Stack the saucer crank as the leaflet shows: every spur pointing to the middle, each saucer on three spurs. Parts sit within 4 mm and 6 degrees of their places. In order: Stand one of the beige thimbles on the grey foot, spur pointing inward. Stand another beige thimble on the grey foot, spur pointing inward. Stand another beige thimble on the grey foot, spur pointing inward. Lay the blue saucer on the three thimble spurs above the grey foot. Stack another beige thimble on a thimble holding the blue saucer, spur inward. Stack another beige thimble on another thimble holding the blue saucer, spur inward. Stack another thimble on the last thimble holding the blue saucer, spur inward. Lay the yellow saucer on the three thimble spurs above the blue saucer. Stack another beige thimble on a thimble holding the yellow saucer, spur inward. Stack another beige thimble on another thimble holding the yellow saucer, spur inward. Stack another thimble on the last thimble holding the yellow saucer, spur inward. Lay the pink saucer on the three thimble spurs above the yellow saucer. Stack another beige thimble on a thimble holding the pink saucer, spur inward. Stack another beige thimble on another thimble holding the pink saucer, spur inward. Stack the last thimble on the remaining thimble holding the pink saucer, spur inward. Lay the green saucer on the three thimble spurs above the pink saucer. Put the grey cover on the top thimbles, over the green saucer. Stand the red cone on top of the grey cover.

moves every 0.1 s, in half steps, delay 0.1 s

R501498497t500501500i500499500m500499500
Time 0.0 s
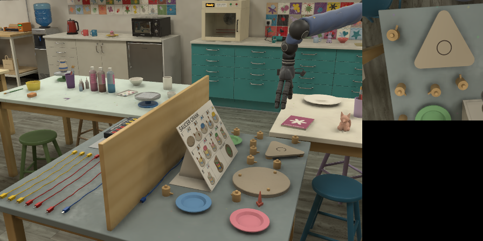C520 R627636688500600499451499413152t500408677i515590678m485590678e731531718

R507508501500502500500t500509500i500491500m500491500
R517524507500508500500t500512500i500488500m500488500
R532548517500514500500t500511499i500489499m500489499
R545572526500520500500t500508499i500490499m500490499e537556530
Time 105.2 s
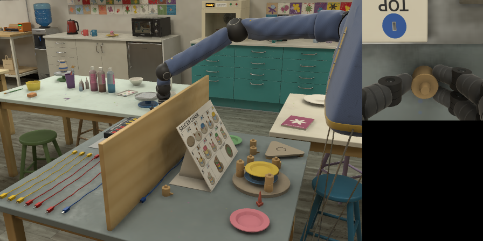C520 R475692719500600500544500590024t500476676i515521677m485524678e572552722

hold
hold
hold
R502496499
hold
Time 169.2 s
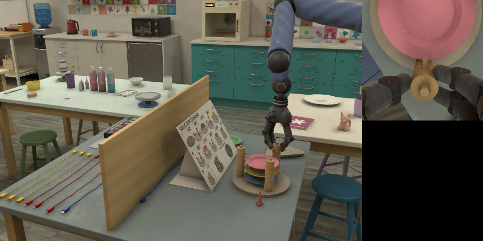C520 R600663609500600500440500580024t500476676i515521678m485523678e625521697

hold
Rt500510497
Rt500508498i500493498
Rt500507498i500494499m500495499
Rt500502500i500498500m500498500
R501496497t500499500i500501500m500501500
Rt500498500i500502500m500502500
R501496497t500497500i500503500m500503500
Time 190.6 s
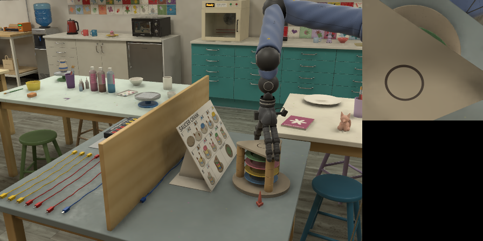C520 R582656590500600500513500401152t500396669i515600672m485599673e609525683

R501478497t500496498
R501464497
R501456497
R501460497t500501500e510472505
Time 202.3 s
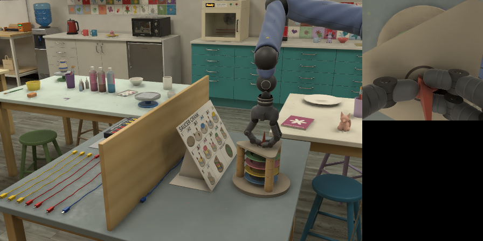C520 R581656596500600500593500462003t500484659i515510660m485509660e612521685

hold
hold
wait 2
Rt500502499i500498499m500498499
Rt500499500i500499500m500499500
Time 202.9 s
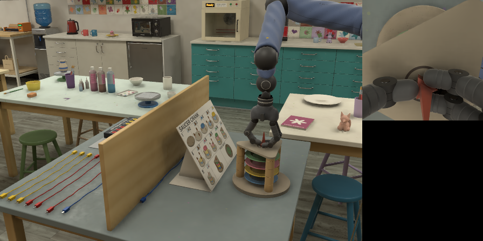C520 R581656596500600500593500462003t500484659i515510660m485509660e612521685

Rt500498500i500502500m500502500
Rt500497500i500503500m500503500
Rt500496500i500505500m500505500
Rt500492501i500510500m500512500
Rt500484502i500516500m500518500
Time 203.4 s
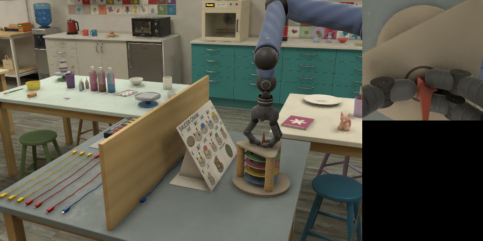C520 R581656596500600500593500462009t500481659i515513660m485512660e612521685

Rt500483500m500514500
Rt500486499
Rt500491499
Rt500496500
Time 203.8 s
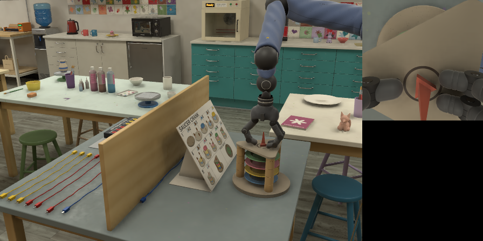C520 R581656596500600500593500462043t500463658i515528660m485528660e612521685

Rt500500503i500499500m500499500
Rt500505502i500497499m500498499
Rt500506501m500497499
R503492497t500505499
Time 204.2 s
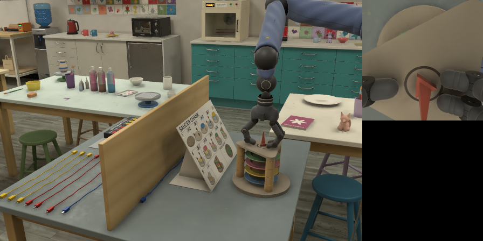C520 R581656596500600500593500462041t500463660i515527659m485527659e612521685

R503474497t500503499
R501450497t500504498
R501426497t500503500i500503501m500503501
R501410497e529436508
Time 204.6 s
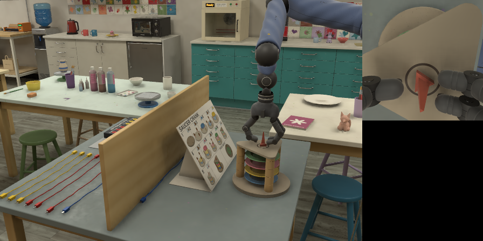C520 R581649596500600500593500462035t500468658i515526659m485526659e615515686

R501406497i500502501e530432506
R499406498e529440504
R501410497e533442507
R501424497
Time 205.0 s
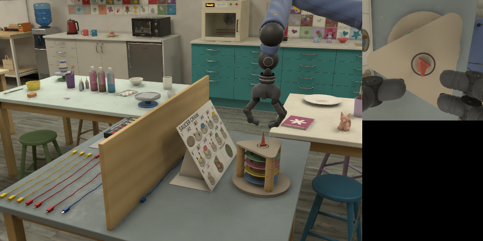C520 R581629596499600500593501462036t500470659i515528660m485528660e621500687

R501444497
R499466498
hold
R501496497
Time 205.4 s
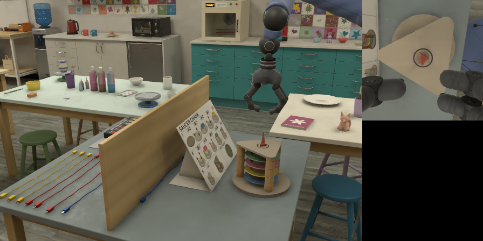C520 R581619596500600500593500462036t500470659i515528660m485528660e624495687

hold
hold
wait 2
R500498496
hold
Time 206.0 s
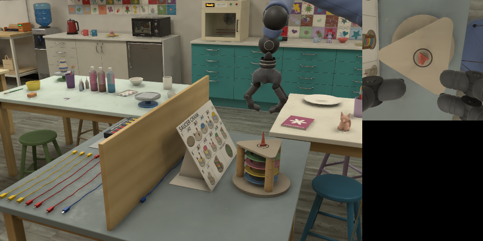C520 R581619596500600500593500462036t500470659i515528660m485528660e624495687

hold
R503498497
hold
hold
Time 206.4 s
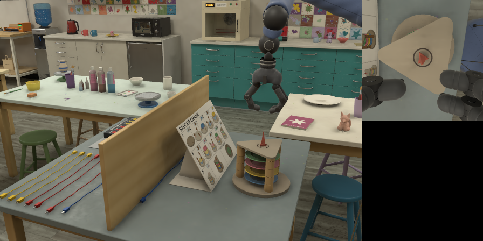C520 R581619595500600500593500462036t500470659i515528660m485528660e624495686

hold
hold
hold
hold
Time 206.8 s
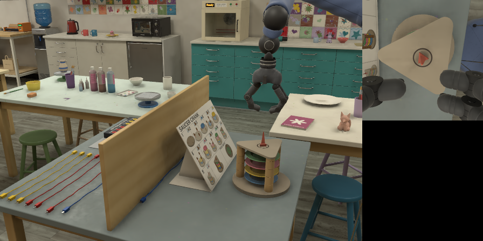C520 R581619595500600500593500462036t500470659i515528660m485528660e624495686

hold
hold
hold
hold
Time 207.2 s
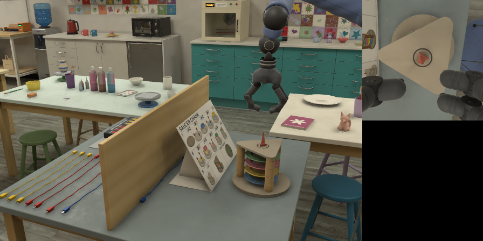C520 R581619595500600500593500462036t500470659i515528660m485528660e624495686

done
